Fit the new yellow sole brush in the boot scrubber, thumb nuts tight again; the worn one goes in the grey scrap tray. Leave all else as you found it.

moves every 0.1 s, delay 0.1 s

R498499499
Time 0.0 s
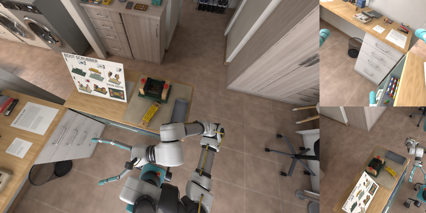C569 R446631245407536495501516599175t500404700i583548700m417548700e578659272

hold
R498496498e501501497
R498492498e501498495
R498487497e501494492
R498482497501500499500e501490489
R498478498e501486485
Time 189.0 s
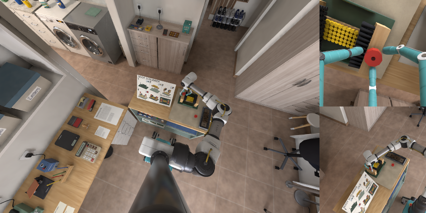C569 R571768392500600501408500539044t500472700i524514700m476514699e607677309

R498498500499420499500
R498499500500420499500
R499499499500421500500
R499499499500421500500e500494502
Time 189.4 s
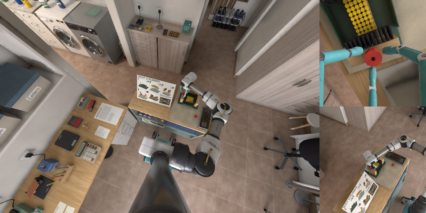C569 R571768392501600500409501458044t500472700i524514700m476514699e607676310

R499499499499421500500
R499498499500420499500
R499498499500420499500
R499498499500424499500e500494501
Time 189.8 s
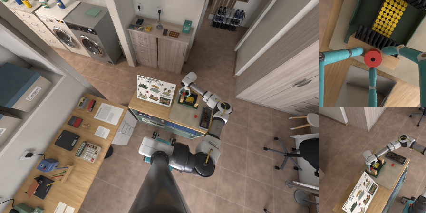C569 R571768392500600500470500405044t500472700i524514700m476514699e607674310

R499499499500444500500
R498499499500466500500
hold
hold
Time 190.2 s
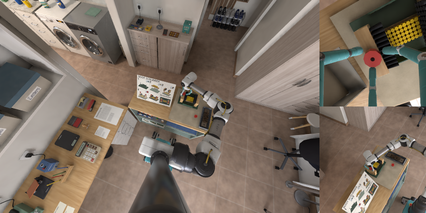C569 R571768392500600500527500404044t500472700i524514700m476514699e607672310

hold
hold
Rt500503500i498498500m502499500
R499499500500501500500t500505500i496497500m504498500
R499499499500502500500t500505500i496497500
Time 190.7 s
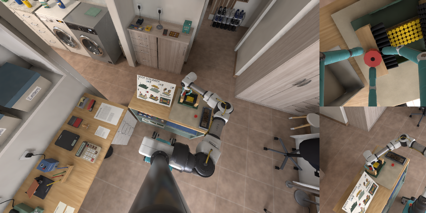C569 R570768392500600501530500404040t500474700i523513699m477513699e607672310

Rt500505500i496498500m504498500
R499498499500503499500t500502499i497499499
R499498499500508499500t500509497i488494496m511494496
R499499499500527500500t500516495i480489493m520489493
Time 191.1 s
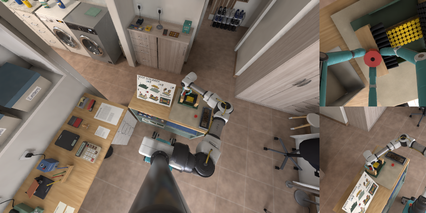C569 R571768392500600500527500404033t500478699i519511699m480511699e607672310

R499499499500548500500t500520494i476487491m524486491
R499498499500565500500t500519494e499504499
R499498499500574500500m523485491
R499498499501577500500
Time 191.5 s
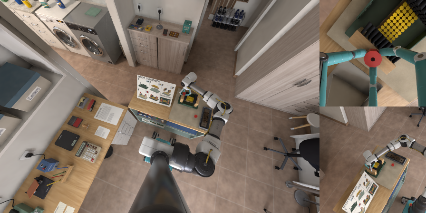C569 R571769392500600500481500402029t500479699i518510699m482511699e607674310

R499498499501578500500e500505499
R499498499501579500500
R499498500501579500500
R499498500501579500500e498507500
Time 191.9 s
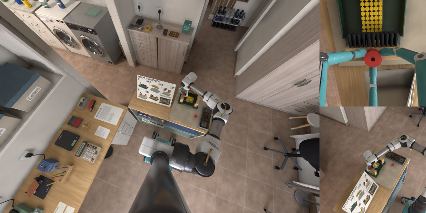C569 R571769392501600500415501447029t500480699i518510699m482511699e607675310

R499498500501579501500
R499498500501579501500e499505500
R499498500501580501500t500519494i474486490m523483490
R499498500500580500500t500520493i473486489m524482489
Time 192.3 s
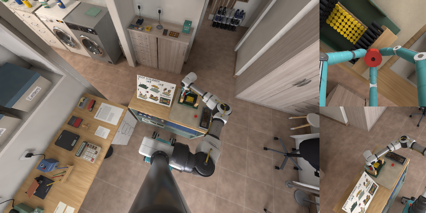C569 R571769392500600500403500526029t500480699i519510699m482512699e607677309

R499498500500580500500e498506499
R499498500500579500500
R499498500501579500500
R499498500501579500500e499508498
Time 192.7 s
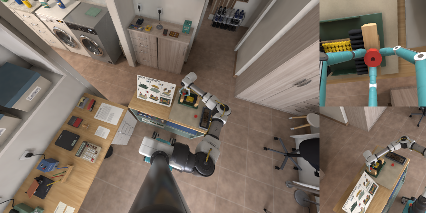C569 R571769392500600500454500589029t500480698i519510699m482511699e607679309

R499498500501579500500
R499498500501579500500
R499498500501579500500e498508499
R499498500501579500500
